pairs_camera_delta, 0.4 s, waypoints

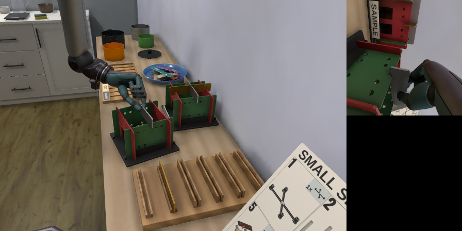R -102 -27 809, 44 84 -30, 87 -32 37, 0, tips 15 41 124, 16 54 125, 6 45 63, -10 42 56, -22 42 51. Camera 553, 3 -84 -54

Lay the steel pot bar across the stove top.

position x=+0 y=+9 z=+6 rotation rx=+0.5 ry=+0.2 rz=+0.5 thumb thumb_x=+1 thumb_y=+7 thumb_z=-3 index index_x=+2 index_y=-8 index_z=-3 middle middle_x=+0 middle_y=+0 middle_z=+0 ring ring_x=+0 ring_y=+0 ring_z=+0 little little_x=+1 little_y=+0 little_z=+0
